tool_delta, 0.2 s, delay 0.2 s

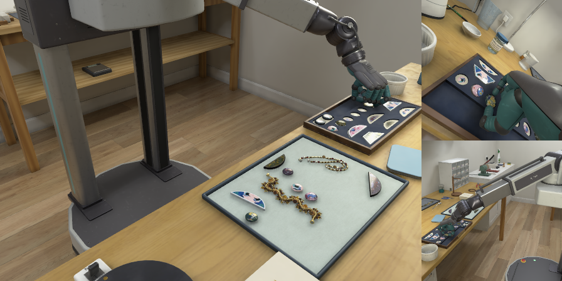R 461 471 942, 3 100 -3, 68 -4 -73, 9, tips 18 26 104, 18 68 105, 7 32 70, -8 29 65, -17 30 57. Base. Camera 1234, 0 53 85, 100 0 0

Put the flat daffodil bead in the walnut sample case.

R500504500500500500501t500500500i500502501m500500500r500500499l500500501 B500500500
